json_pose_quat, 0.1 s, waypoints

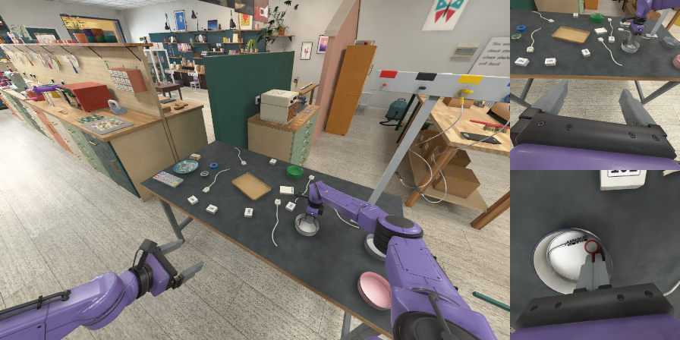R 561 -481 20, 1 0 -100, 68 -73 0, 4. L 452 77 230, 49 -69 -53, -84 -53 -9, 94. Base. Camera 132 -29 753, 76 -27 -59, -34 -94 0
{"right": {"position": [0.561, -0.481, 0.020], "rotation": [0.000, 0.930, 0.367, 0.003], "gripper": 0.004}, "left": {"position": [0.452, 0.077, 0.230], "rotation": [0.200, 0.754, -0.441, 0.444], "gripper": 0.094}, "base": [0.000, 0.000, 0.000]}

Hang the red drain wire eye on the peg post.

{"right": {"position": [0.562, -0.483, 0.099], "rotation": [0.042, 0.947, 0.318, 0.027], "gripper": 0.000}, "left": {"position": [0.452, 0.076, 0.230]}}
